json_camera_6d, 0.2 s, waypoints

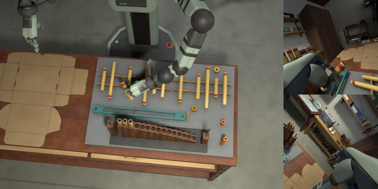R -374 -200 1291, 5 33 94, -10 94 -33, 60, tips 13 -11 103, 13 88 104, 5 37 63, -9 34 56. L -68 -26 1605, -58 8 81, 66 -53 53, 6, tips 13 -26 104, 13 -51 105, 6 -37 53, -8 -35 47. Base. Camera 1664, -5 -33 -94
{"right": {"position": [-0.374, -0.200, 1.291], "rotation": [0.994, 0.073, -0.080, -0.096, 0.941, -0.325], "gripper": 0.060, "thumb": [0.013, -0.011, 0.103], "index": [0.013, 0.088, 0.104], "middle": [0.005, 0.037, 0.063], "ring": [-0.009, 0.034, 0.056]}, "left": {"position": [-0.068, -0.026, 1.605], "rotation": [-0.469, -0.847, -0.251, 0.665, -0.526, 0.531], "gripper": 0.006, "thumb": [0.013, -0.026, 0.104], "index": [0.013, -0.051, 0.105], "middle": [0.006, -0.037, 0.053], "ring": [-0.008, -0.035, 0.047]}, "base": [0.000, 0.000, 0.000]}

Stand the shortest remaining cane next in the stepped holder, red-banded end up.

{"right": {"position": [-0.374, -0.200, 1.291], "rotation": [0.994, 0.073, -0.080, -0.096, 0.941, -0.325], "gripper": 0.060, "thumb": [0.013, -0.010, 0.103], "index": [0.013, 0.089, 0.104], "middle": [0.005, 0.037, 0.062], "ring": [-0.009, 0.034, 0.056]}, "left": {"position": [-0.054, -0.005, 1.570], "rotation": [-0.492, -0.755, -0.433, 0.478, -0.650, 0.590], "gripper": 0.000, "thumb": [0.014, -0.036, 0.101], "index": [0.014, -0.041, 0.102], "middle": [0.006, -0.038, 0.052], "ring": [-0.008, -0.036, 0.046]}, "base": [0.000, 0.000, 0.000]}
